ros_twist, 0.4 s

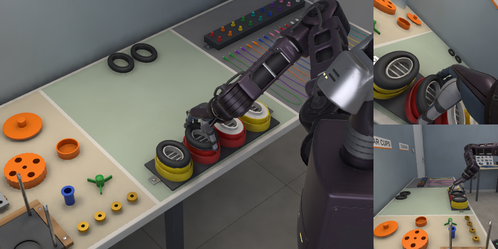R 325 -401 59, 2 -2 -100, 69 -72 3, 81, tips 12 -14 102, 18 91 104, 4 91 104, -11 87 102, -24 85 87. Base. Camera 259 663 1061, 7 -74 -67, -100 -9 -1

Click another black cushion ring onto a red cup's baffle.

twist: {linear: {x: 0.000, y: 0.002, z: 0.009}, angular: {x: 0.02, y: 0.02, z: 0.02}}
gripper: {position: 0.081}
thumb: {thumb_x: 0.000, thumb_y: -0.019, thumb_z: -0.009}
index: {index_x: 0.000, index_y: 0.022, index_z: -0.010}
middle: {middle_x: 0.000, middle_y: 0.012, middle_z: -0.005}
ring: {ring_x: 0.000, ring_y: 0.015, ring_z: -0.002}
little: {little_x: 0.000, little_y: 0.012, little_z: -0.008}
cmd_vel: {linear: {x: 0.000, y: 0.000}, angular: {z: 0.000}}
